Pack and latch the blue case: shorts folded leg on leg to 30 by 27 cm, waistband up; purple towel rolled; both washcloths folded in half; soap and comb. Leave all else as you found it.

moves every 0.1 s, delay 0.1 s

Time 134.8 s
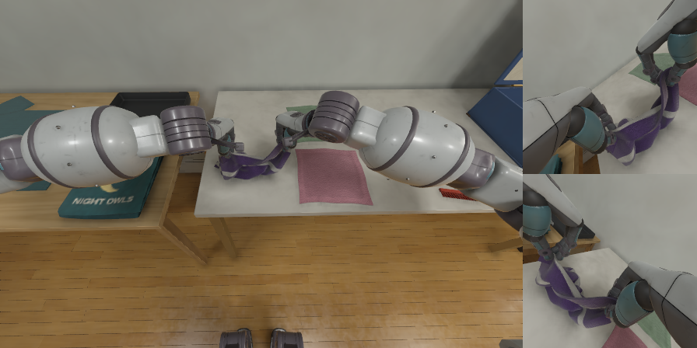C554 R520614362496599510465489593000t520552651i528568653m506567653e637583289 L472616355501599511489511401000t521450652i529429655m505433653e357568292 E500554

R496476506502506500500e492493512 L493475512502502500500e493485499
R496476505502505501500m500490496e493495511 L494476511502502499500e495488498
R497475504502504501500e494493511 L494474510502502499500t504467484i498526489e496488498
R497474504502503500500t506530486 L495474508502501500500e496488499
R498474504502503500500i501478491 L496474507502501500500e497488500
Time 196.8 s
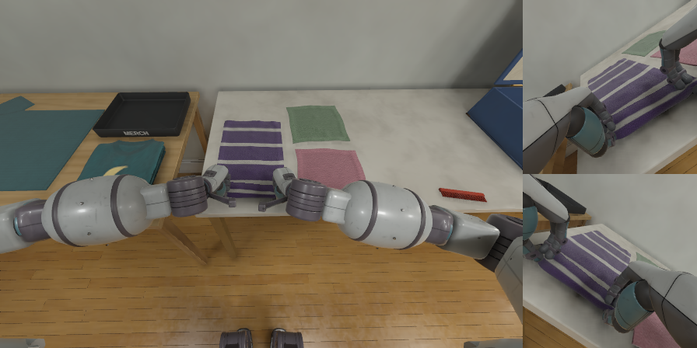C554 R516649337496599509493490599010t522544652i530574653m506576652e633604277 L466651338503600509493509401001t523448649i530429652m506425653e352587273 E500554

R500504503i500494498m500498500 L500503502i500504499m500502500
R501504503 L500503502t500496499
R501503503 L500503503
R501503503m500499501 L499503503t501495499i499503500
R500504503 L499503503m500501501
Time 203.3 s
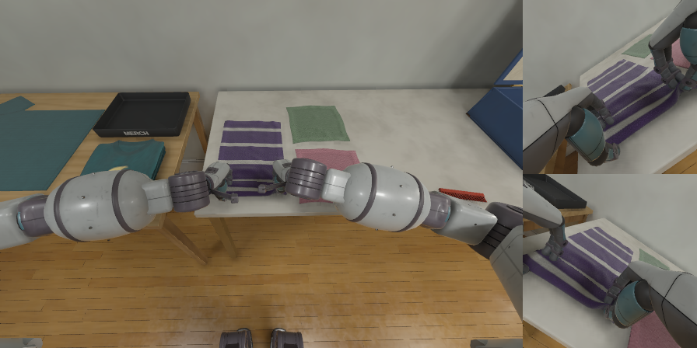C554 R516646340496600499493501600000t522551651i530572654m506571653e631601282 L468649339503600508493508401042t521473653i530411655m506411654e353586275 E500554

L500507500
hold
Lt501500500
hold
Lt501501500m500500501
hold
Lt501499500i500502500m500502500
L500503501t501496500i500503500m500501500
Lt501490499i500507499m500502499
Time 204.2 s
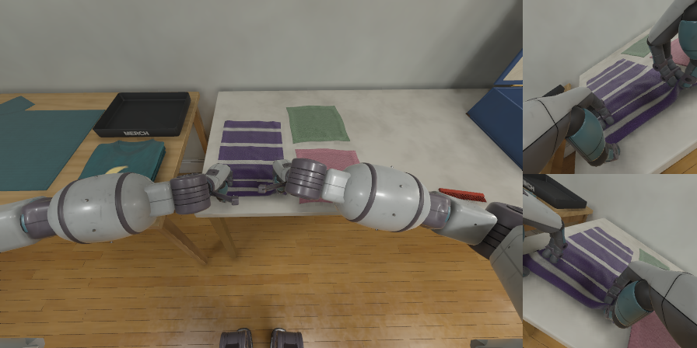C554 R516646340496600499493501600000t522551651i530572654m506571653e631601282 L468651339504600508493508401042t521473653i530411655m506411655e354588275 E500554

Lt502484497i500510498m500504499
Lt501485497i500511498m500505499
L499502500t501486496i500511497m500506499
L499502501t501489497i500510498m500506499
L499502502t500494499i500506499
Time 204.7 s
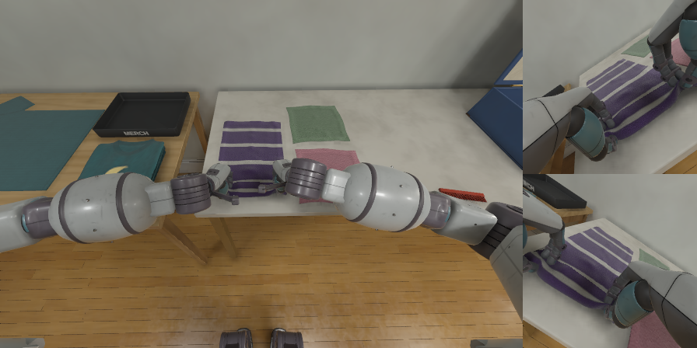C554 R516646340496600499493501600000t522551651i530572654m506571653e631601282 L468651340504600508493508401013t523454649i530423652m506417653e354588275 E500554

L500502502t500496499i500505499m500504499
L500502502t500499500m500503500
L499502502m500503500
L499501502t500499501i500502500m500502501
L499502502t500493498i500506499m500504500
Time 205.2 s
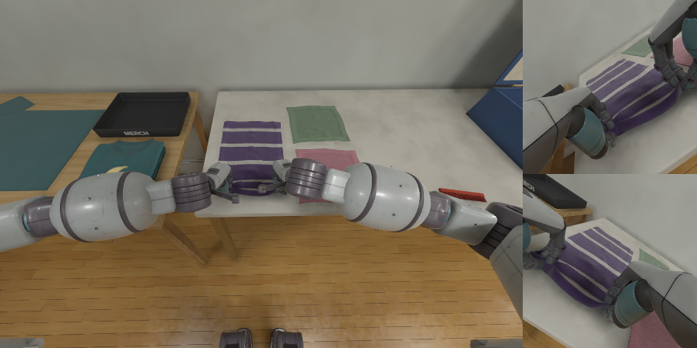C554 R516646340496600499493501600000t522551651i530572654m506571653e631601282 L468651341504600508493508401006t523451649i530428652m506422652e354588275 E500554

L499502502t500492498m500504500
L499502502t500489497i500508498m500505499e500497503
L499502502
L500502503t500488496i499509497m500505499
Lt500487496i499510497
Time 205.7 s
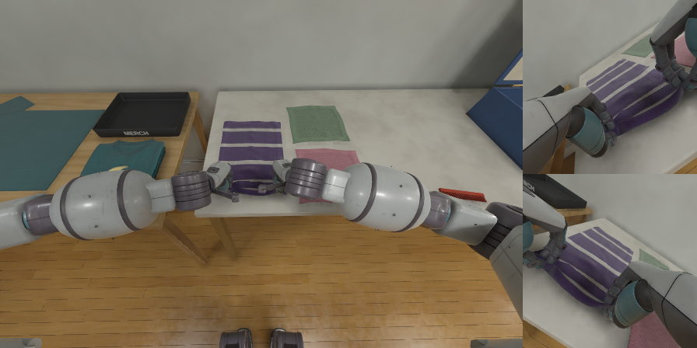C554 R516646340497600499493501600000t522551651i530572654m506571653e631601282 L468651341504600508493508401003t523450650i530428653m506426652e354587276 E500554

L500502502
L499502502t501487495i500511496m501504499
L499503503t501486495i500512496m501504499
L499503503
Lm500504499
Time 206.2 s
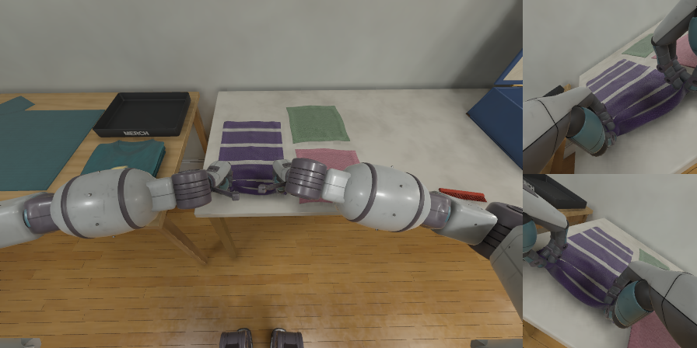C554 R516646340496600499493501600000t522551651i530572654m506571653e631601282 L468651342504600508493508401001t523450651i530429653m506429652e354587276 E500554

L500503502i500512496
L500503502t501485494
Li500513496
hold
L499503501t501484494m500503499
Lm500504499
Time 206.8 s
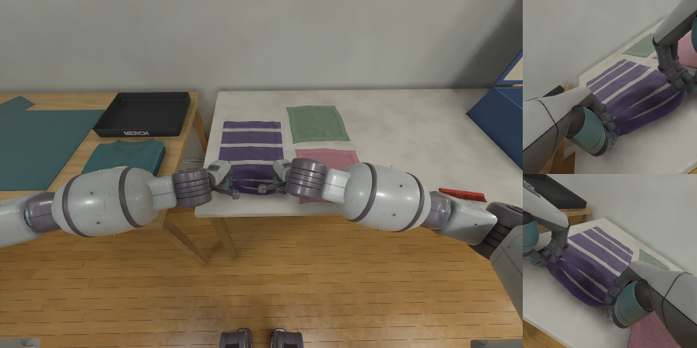C554 R516646340496600499493501600000t522551651i530572654m506571653e631601282 L468651343504600508493508401000t523451651i530430654m506430652e354587277 E500554

Li499513495
Lt501483494
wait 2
R500498503498500500500 L499499502497500500500m500504499
R500496506496500500500 L499495503493500500500
R500493509493500500500 L499490505489500500500i500514495
R500492511490500500500 L500485507486500500500t501482494
R500491512487500500500 L500483508484500500500
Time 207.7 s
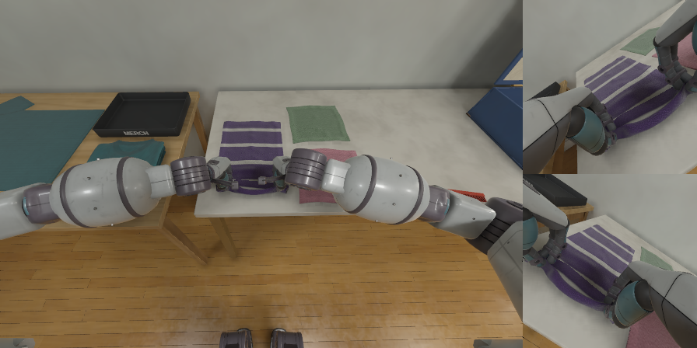C554 R516644342496600492493507599000t522551651i530572654m506570653e630600284 L468648344504600498493498400000t523450651i530430654m506432653e355585279 E500554

R500491513486500500500i500490497 L501483509482500500500t501482493i499515495m500503499
R500492513485500500500e490489519 L500486509481500500500m500504498e510485523
R500493514484500500500 L500489510481500500500t501481492i499516494
R500494513482500500500 L500492511481500500500
R500495512481500500500 L500494511481500500500m501504499
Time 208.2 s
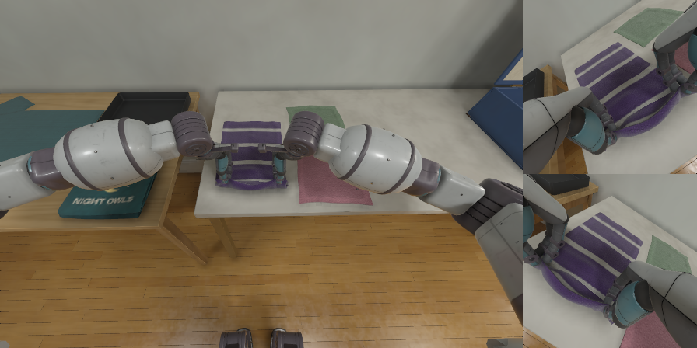C554 R516640347497594467493533594000t522550652i530571654m506570653e626595293 L468641347504594467493467406000t523450652i530430654m505433652e359578289 E500554

R500495511483500500500 L500496511483500500500
R500496510485500500500i499490497 L500497510485500500500
R500498506488500500500 L501498508488501500500
R500498505491500500500 L500499506491500500500t501480492
Rm500498500 L500500503495500500500
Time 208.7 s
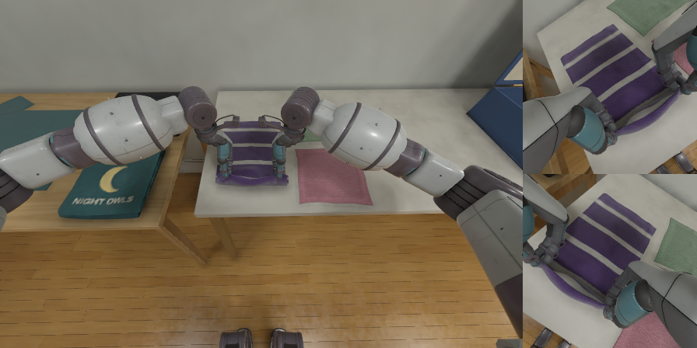C555 R516637351496582443493557582000t522550652i529571654m506569653e619594300 L468639351503582443493444418000t523451652i530430654m506433653e366577297 E500554

hold
Rt501513495 L500500500
Rm500498499
hold
Rm500498499
R500501501499500500500
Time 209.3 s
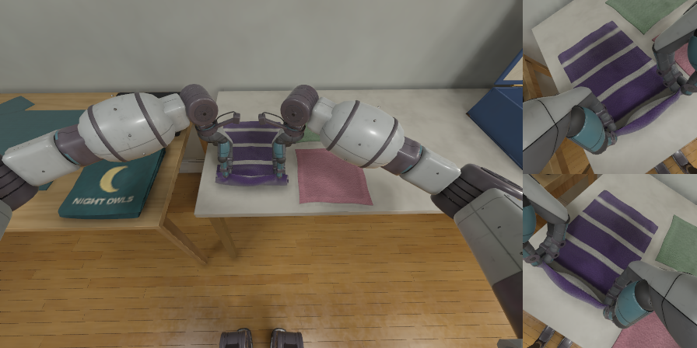C554 R516637351496581441493558581000t522549652i529570654m506569653e617594301 L468639351504581441493441419000t523451652i530430654m506433653e367577299 E500554

L500501501499500500500
R499501502498500500500 L500501502497500500500
R499501504496500500500 L500502504496500500500
R500503507495500500500 L500503506495500500500
R500504508494500500500 L500504508495500500500
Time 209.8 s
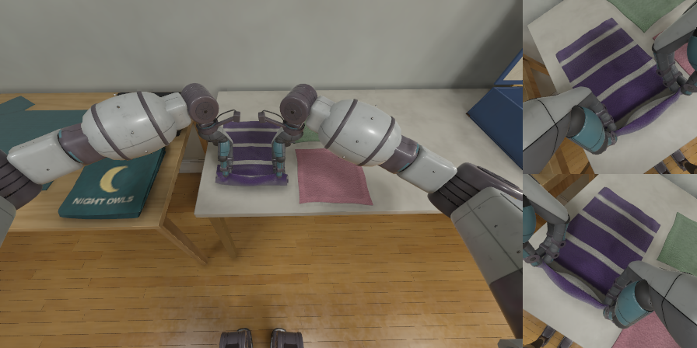C554 R516638352496578438493562578000t522549652i529570654m506569653e616594302 L468639352504578438493438422000t523451652i530430654m506433653e368577300 E500554

R500506509494500500500 L500505509494500500500
R500506510494500500500 L500506510494500500500
R500507510495500500500 L500507510494500500500e511500510
R500508510495500500500 L500508511495500500500
R500509511496500500500 L500509511496500500500
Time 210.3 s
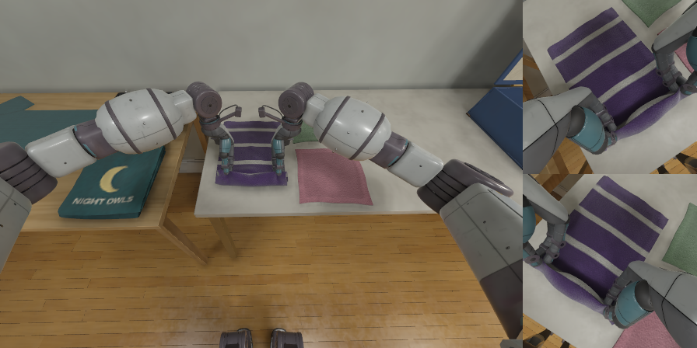C554 R516640357496572430493569572000t522549652i529570654m506569653e611594305 L468642356504571430493430429000t523451652i530430654m506433653e373578304 E500554

R500510511497500500500 L500510511497500500500
R500509510e493498505 L500509510498500500500
R500508508499500500500 L500508508
R500505506 L501506505499500500500
hold
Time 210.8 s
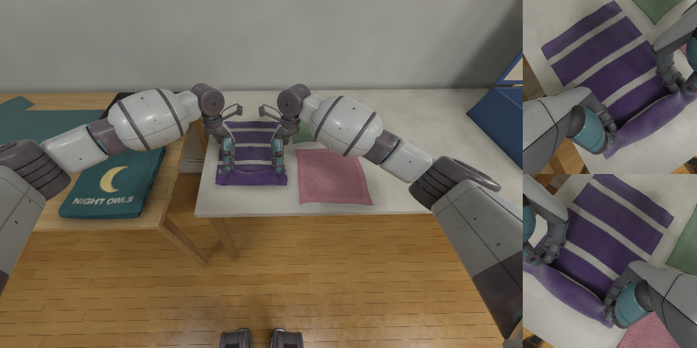C554 R516645362496568427493573568000t522549652i529570654m506568653e607595307 L468646362504568427493427432000t523451652i530430654m506433653e378580307 E500554

L500501501
R500500500500500500500
R500500500
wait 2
R500499500t501511497i500493498m500499500 L500499500t500484494i499512496m500502499
Rt500503499i500497499m500501501 L500498500t499494498i499505498m500499500
R500498500t500494501i500503500m500505502 Lt498505501i500497500m500494502
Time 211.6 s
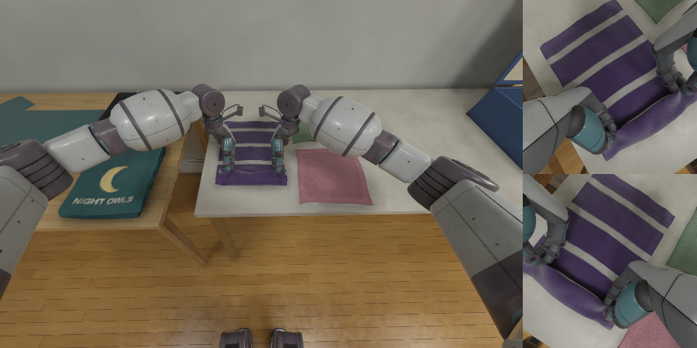C554 R516645362496568427493573568000t522549652i529570654m506568653e607595308 L468647362504568427493427432000t523451652i530430654m506433653e379580307 E500554

R500498500t500496501i500501500m500503501 L500498500t499504501i500499500m500496502
R500498500t500492501i501505500m500505501 L500498500t499509501i500495500m500493501
R500498500t500497500i500501500m500501500 L500498500t500504500i500498500m500498500
R500498500t500495500i500504500m500504500 L500498500t500505500i500496500m500496500
R500498500t500496500i500504500m500504500 L500498500t500503500i500497500m500496500
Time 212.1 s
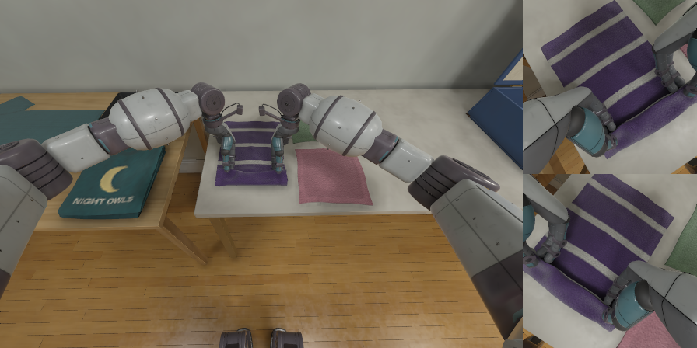C554 R516644362496568427493573568011t521542653i530574654m506574655e607595308 L468646362504568427493427432011t521458653i530426654m506426654e379580307 E500554

Lm500497500
hold
hold
hold
R503500503 L497500502501500500500t500501500i500499500m500499500
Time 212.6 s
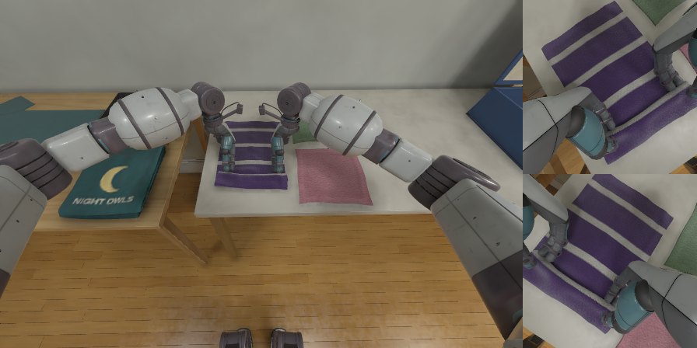C554 R516644362496568427493573568019t521538653i530578654m506578655e607594308 L468645362504568427493427432017t521461653i530424654m506423654e379580307 E500554

R506499506502500500500t500499500i500501500m500501500 L493499505502500500500t500502500i500498500m500498500
R510499509503500500500m500502500 L489499509504500500500
R512499510505500500500m500501500 L487498511505500500500t500502500i500498500
R512498510505500500500t500498500i500502500m500502500 L489498510505500500500t500502500m500499500
R509497508506500500500 L492497508506500500500t500502500i500498500m500498500
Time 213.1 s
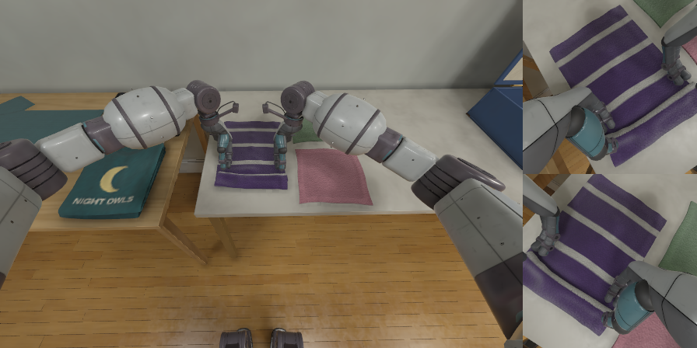C554 R520643365496571429493570571021t521538653i530579654m506579655e609593307 L464645365504571430493430429021t521462653i530422654m506421654e377579306 E500554

R505496505507500500500t500497500i500502500m500502500 L496496504506500500500
R502495502507500500500 L498495502507500500500t500502500i500498500m500498500
R500493500507500500500t500498500i500502500m500502500 L500494500507500500500m500498500
R500493500507500500500 L500493500507500500500t501502500i500498500
R500492500507500500500t500498500i500502500m500502500 L499492500507500500500m500498500
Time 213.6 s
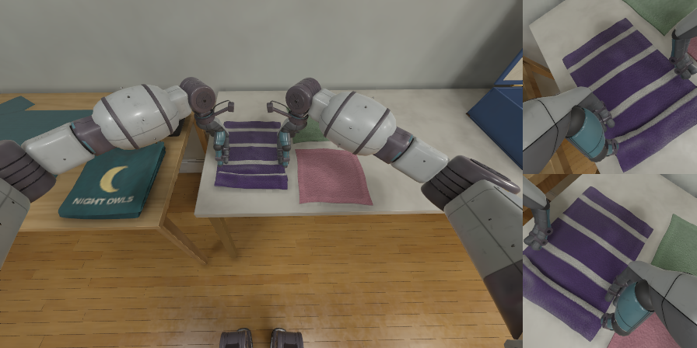C554 R522641368496578438493562578026t521534653i530581654m506581655e613592305 L462643368504578438493438422026t521465653i530419654m506419654e373577304 E500554

R500492500506500500500 L500491500507500500500t500502500i500498500
R500492500506500500500t500498500i500502500m500502500 L500492499506500500500t500502500m500498500
R500494499507500500500 L500494500506500500500t500502500i500498500
R500496499507500500500t501498500i500502500m500502500 L500496499507500500500t500502500m500498500e492495495
R500498498506500500500 L500497499507500500500i500498500
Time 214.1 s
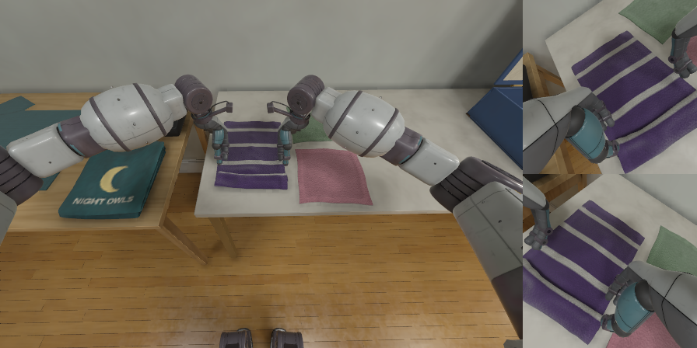C554 R522638368496585448493552585031t521532653i530584654m506584655e617591303 L462639368504585448493448415031t521468653i530417654m506416654e369576301 E500554

R500498498506500500500t500497500i500502500m500502500 L500498498507500500500t500502500m500498500
R500499498507500500500t500499500e508497495 L500499498507500500500t500502500i500498500
R499499497507500500500t500498500i500502500m500502500 L500500497507500500500t500502500i500498500m500498500
R499499497507500500500 L501500497506500500500t500502500
R499500496506500500500t500497500i500502500m500502500 L502500496506500500500t500502500i500498500m500498500
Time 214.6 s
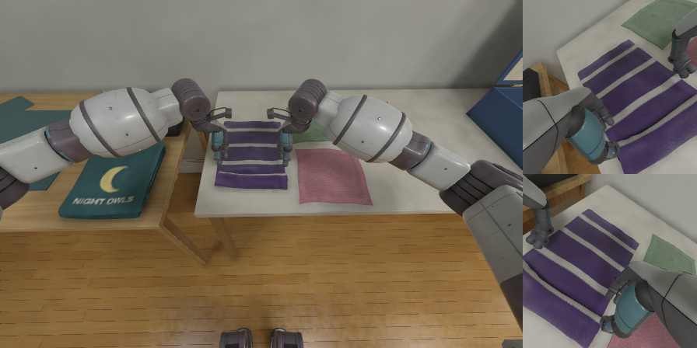C554 R522637368497591458493541591036t521530653i530586654m506586655e620590301 L462639368503591459493459409036t521470653i530414654m506414654e365575298 E500554

R499500496507500500500t500498500 L502500496507500500500t500502500
R498500495507500500500t500497500i500502500m500502500 L502500495507500500500t500502500i500498500m500498500
R497500494507500500500t500499500 L502500494507500500500
R497500493506500500500t500498500i500502500m500502500 L503499493507500500500t500502500i500498500m500498500
R497500493506500500500 L503500493506500500500
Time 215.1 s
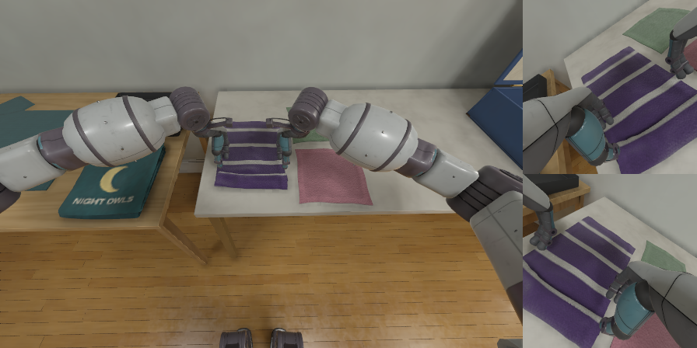C554 R521637366497595470493530595042t521527653i530589654m505589655e623592298 L463639366503595470493470405041t521473653i530411654m506411654e362576294 E500554

R497500493507500500500t500497500i500502500m500502500 L503500492506500500500t501503500i500498500m500498500
R497500493507500500500t500499500 L503500492507500500500
R497500491507500500500t500498500i500502500m500502500 L503500492507500500500t500503500i500498500m500498500
R497500490506500500500 L504500491507500500500
R496500490506500500500t500497500i500502500m500502500 L504500490506500500500t500502500i500498500m500498500
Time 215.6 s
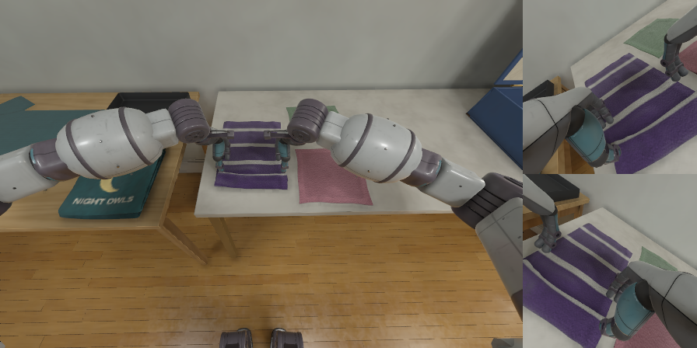C554 R520637363497598481493519598046t521525653i530591654m505592655e626593294 L464639363503598481493482402047t521476653i530409654m506409654e360577290 E500554

R496499491507500500500t500499500 L504500490506500500500
R496500490507500500500t501497500i500502500m500502500 L504500490507500500500t500502500i500498500m500498500e496501494
R496500489507500500500t501499500 L504501489507500500500
R496500489506500500500t500497500i500502500m500502500 L504501490506500500500t500502500i500498500m500498500
R496500491505500500500t500499500 L504500491505500500500
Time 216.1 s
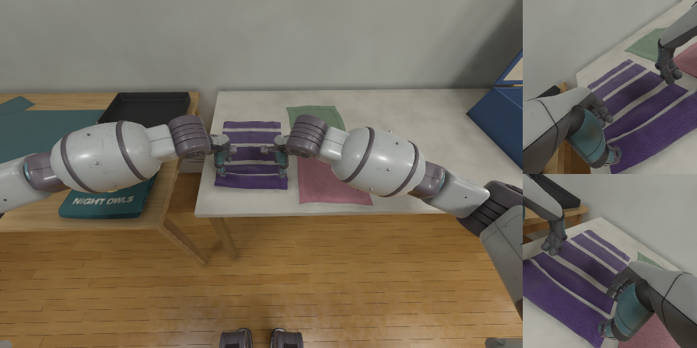C554 R518637358497600493493507600052t521522653i530594654m505594655e628596291 L466639358503600493493493400052t521478653i530406654m506406655e357578287 E500554

R497501493504500500500t500498500i500502500 L503500493504500500500t500502500i500498500m500498500
R498501495503500500500e502500498 L502500495503500500500m500499500
R499500497 L501500497
hold
L500500500500500500500
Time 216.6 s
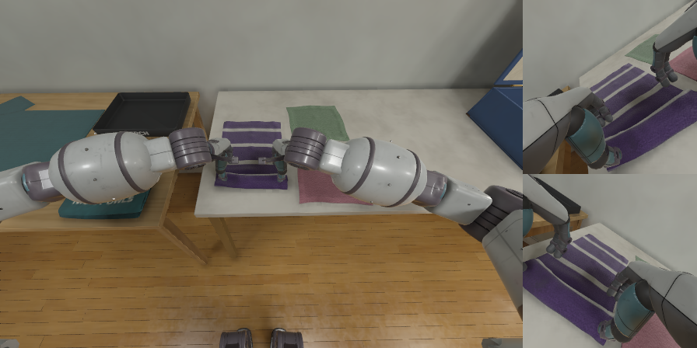C554 R516637355497600500493500600055t521520653i530596654m505596655e628597289 L468639355503600500493500400056t521480653i530404654m506404655e357580285 E500554

hold
hold
R500501497501500500500t500501500i500499500 L500502497501500500500t500499500i500501500m500501500
R499502493502500500500t500502500m500498499 L500503495502500500500t500498500m500502500
R499505489503500500500t500503500 L499505492503500500500t500497500m500501500
R499506487503500500500t500506500i499497500m501497500 L499505491503500500500t501492500i500504500m500502500
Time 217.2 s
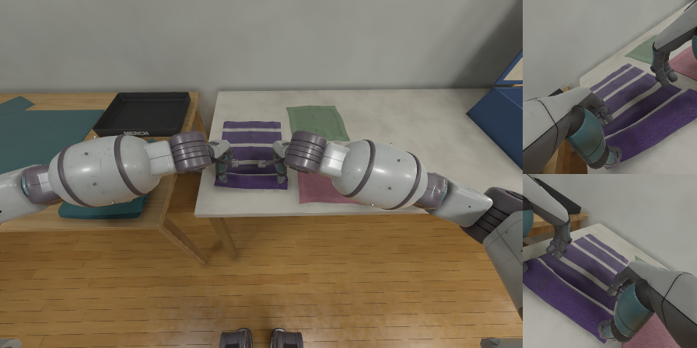C554 R516638353497600501493499600053t521521653i530595654m505595654e629597288 L468640354503600501493502400054t521479653i530404654m506405655e356580284 E500554

R499508486504500500500t500502500 L499508490504500500500t500498500i500502500m500503500
R500509487504500500500t500502500i500499500m500499500 L499510490504500500500t500498500m500502500
R500510489505500500500t500506499i500496499m500498499 L499512492504500500500t500491499i500506499m500505499
R500511492504500500500t500502500i500498500m500497500 L500511494504500500500t500498500i500503500m500503500
R500513494503500500500i500499500m500499500 L500512496504500500500i500501500m500501500e499505495
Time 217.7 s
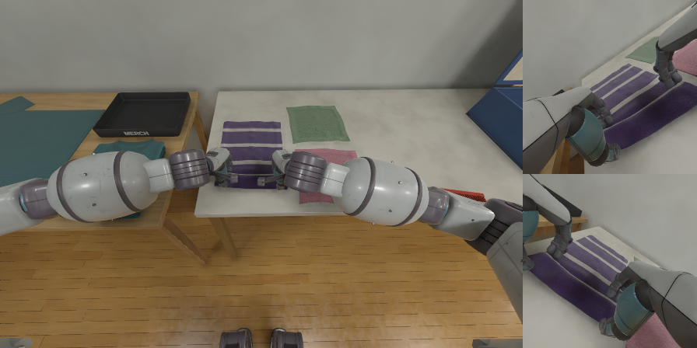C554 R516642348496600509493491599044t522527653i530591654m506592654e630601283 L467644350503600508493508401041t522471653i530410654m506409654e355583280 E500554

R500513497502500500500t500504499i500497500m500498500 L500512498t500495499i500504500m500503500e500504497
R500513499t500499500i500498500m500499500 L500513499t500502500i500501500m500501500e501504498
R500512500t500503500 L500512500
R500510500t500507499i500496499m500497499 L500510500
R500508500t500498500i500500501m500500501e501500500 L500508500m500499500
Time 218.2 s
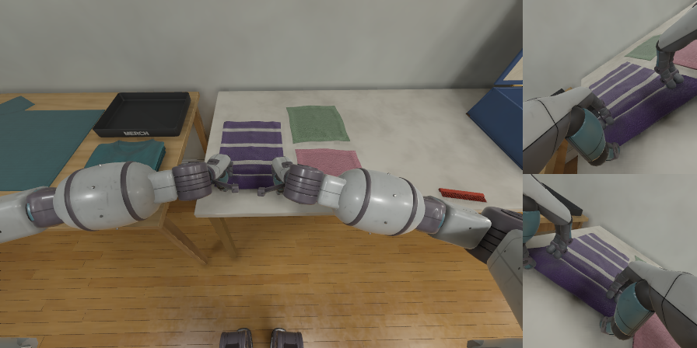C554 R516648347497599511493489599040t522529653i530589654m506589654e631603280 L467650349503599511493511401040t521472653i530412654m506412654e355586278 E500554

R500505500
R500504500500500500500t500494501 L500503500500500500500i500499501
Lm500499501
Ri501502500
Rm500501501
Rt500501500i500499500m500500501 L500503501i500501500
Rt500505500i500496500m500499500 L500503502t500494500i500505499m500502500
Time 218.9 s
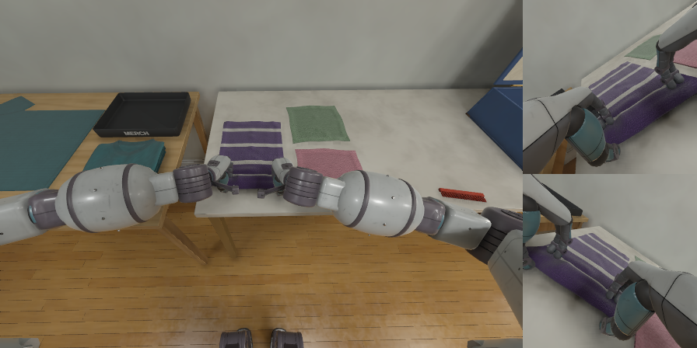C554 R516649347497599512493488599042t522526653i530588655m506589654e631603280 L467651349503599512493512401042t521473653i530411655m506411654e355587278 E500554

Rt500510499i500493499m500497500 Lt501487498i500510498m500504499
R500503501t501513498i500490498m500496499 Lt501483497i500512498m500505499
R500503501t501513497i500489498m500495499 Lt501483496i500513497m500507499
R500503501t500495501i500502501m500499501 L500502501t501490497i500509498
R500503501t499500500i500499500m500500501 L500502501t500494499i499507499m500505500
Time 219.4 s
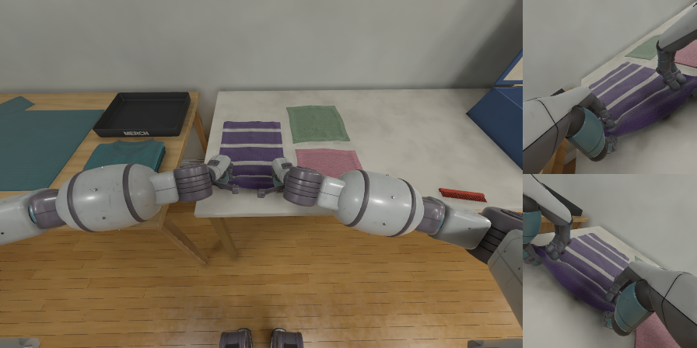C554 R516649347496599512493488599022t523540651i530580654m506584653e631603280 L467651349503599512493512401015t522456650i530423653m506417653e355587278 E500554

R500503502t500506499i500495499m500498500 L500502502t500499500i499504499
Rt501518495i500490497m500495498 Lt500497500i500505499m500503500
R500503503t502517495i500489497m500494499 L500503502t500499500m500503500
Rt501514496i500490497m500494499 L500503502t500496499i500505499m500503500
R500503502i499492498m500496500 L500502502m500503500
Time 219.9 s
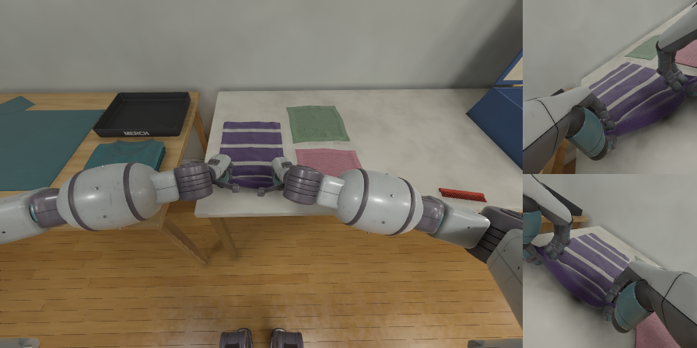C554 R516649348496599512493488599005t523551648i530574652m506579652e630603281 L467651350503599512493512401011t522455650i530426653m506421653e355587278 E500554

R500503502t500507498i499492498m500497500 L500502502t501489497i500508498m500505499
Rt500507498i500491498m500497500 L500503503t501488497i500509498
R501503503t500508498m500497500 L500503503t502487496i500510497m500505499
R501503503t501509497i500491497m500496500 L499503503t501487496i499511497m500505499
R501503503t500510497i499490497 L499503503t501486496
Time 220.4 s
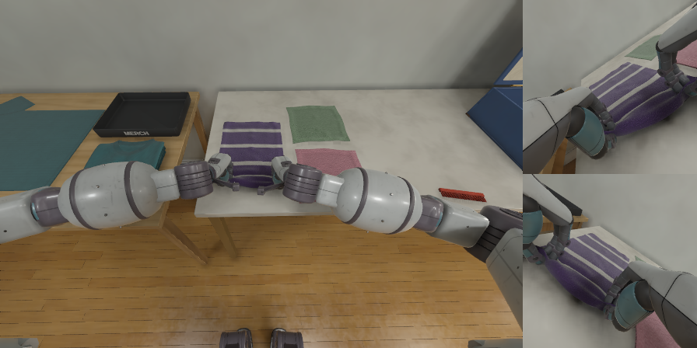C554 R516649349496599512493488599003t523551649i530573653m506576652e630603281 L467651351503599512493512401007t522454650i530427653m506425653e355587279 E500554

R501503503m500497500 L499503503m500504499
R501504503t500511497i500489497 L500503503t502485495i500512496m500505499
R501504504t501512496m500496499 L499504503t502485495
Ri500488496 L499504504i500513496
R501504504t500513495m500496499 Lt502484495m501504499
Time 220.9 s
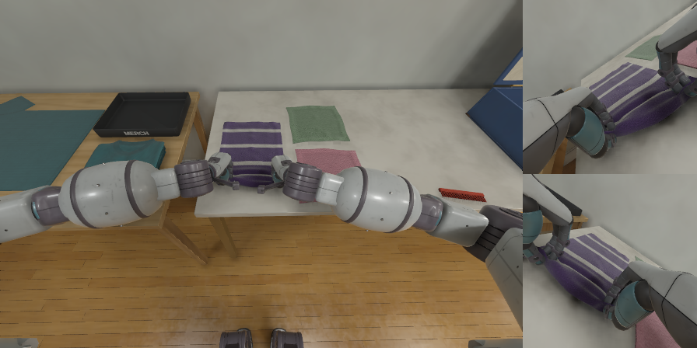C554 R516649350496599512493488599001t523551650i530573653m506573652e630603282 L467651352504599512493512401005t522453651i530428654m506427653e356587279 E500554

L499504504m501505499
R501504504i499488496 L499504504t502483494i500513495
Lt502482494i499514495m500505498
Li499514495
R501504502i500487495
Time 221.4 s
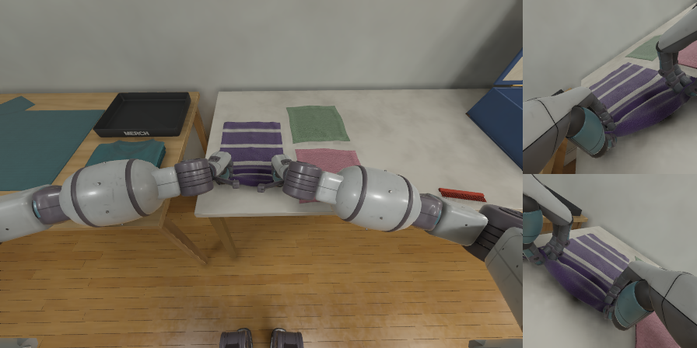C554 R516649351496599512493488599001t523551650i529572654m506572652e630603282 L467650353504599512493512401005t522453652i529429654m506428653e356587279 E500554

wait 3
R501502503498500500500 L499502502498500500500
R500501504497500500500 L499501503497500500500
R500498506495500500500m500497499 L499498505495500501500m500505498
R501496506493500500500 L499496505493500501500
R501493508492500500500 L499493505492500500500e502489511
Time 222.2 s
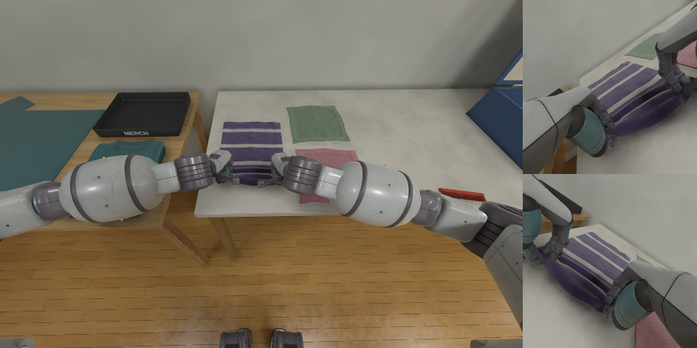C554 R516648352496600507493493599001t523551650i530572654m506572652e629602283 L467649354503600507493507401004t522453652i529428654m506429653e356586280 E500554

R500492508492500499500t501514495 L500492504492500500500i500515495e502489511
R500491507492500500500 L500491504492500500500e503490511
R500491506491500500500 L500492504491500500500t502481493e504492510
R500492507491500500500m500497499 L500493505491500500500m500505498e504492510
R499493507492500500500 L500493505491500500500m500505499
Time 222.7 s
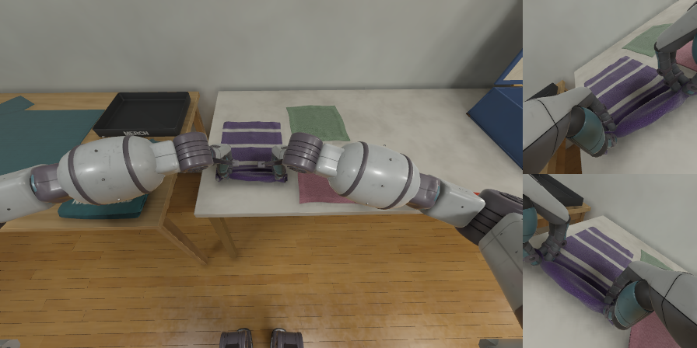C554 R516643355496600491493509599001t523551651i530572654m506572652e627598290 L467645355503600491493492401003t522453652i530429654m506430653e358580286 E500554

R500495506492500500500 L500494505491500500500
R500495506491500500500 L500494505492500500500t502480493i499515495
R500495506491500500500e495492511 L500496505492500500500i499515494
R500496506492500500500 L500497504492500500500m501505498
R501498505492500500500t501515494m501497499 L500497505491500500500t502479492i499515494
